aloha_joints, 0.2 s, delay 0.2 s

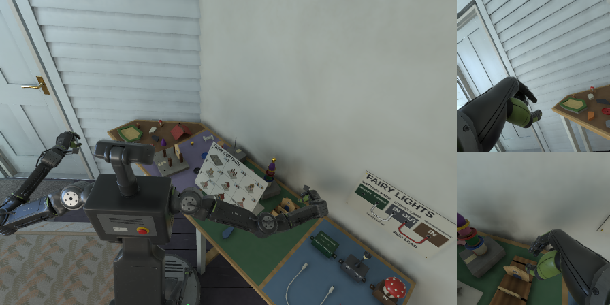R joints 138 110 -125 41 117 -61 -20, 264 -782 971, 41 39 -82, 71 -71 1, 22, tips 15 28 125, 23 65 126, 6 65 125, -10 41 66, -21 39 60. L joints -39 64 48 132 38 -40 56, 445 411 1127, 66 -13 -74, -74 -27 -62, 7, tips 15 -31 124, 15 -63 126, 6 -43 74, -10 -40 66, -22 -39 59. Torso joints 464. Base. Camera -571 -314 2102, 71 -5 -70, 1 -100 7
[-0.675, 1.113, 0.841, 2.305, 0.656, -0.691, 0.982, 0.08, 0.015, -0.031, 0.124, 0.015, -0.063, 0.126, 0.006, -0.043, 0.074, -0.010, -0.040, 0.066, -0.022, -0.039, 0.059, 2.410, 1.912, -2.179, 0.717, 2.035, -1.073, -0.341, 0.23, 0.015, 0.028, 0.125, 0.023, 0.065, 0.126, 0.006, 0.065, 0.125, -0.010, 0.041, 0.066, -0.021, 0.039, 0.060, 0.464, 0.000, 0.000, 0.000]

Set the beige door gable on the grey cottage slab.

[-0.675, 1.113, 0.841, 2.305, 0.656, -0.691, 0.981, 0.07, 0.015, -0.031, 0.124, 0.016, -0.064, 0.125, 0.006, -0.043, 0.074, -0.010, -0.040, 0.066, -0.021, -0.039, 0.059, 2.385, 1.970, -2.182, 0.834, 2.013, -1.011, -0.295, 0.22, 0.015, 0.028, 0.125, 0.023, 0.065, 0.125, 0.006, 0.064, 0.125, -0.010, 0.041, 0.066, -0.021, 0.039, 0.060, 0.464, 0.000, 0.000, 0.000]
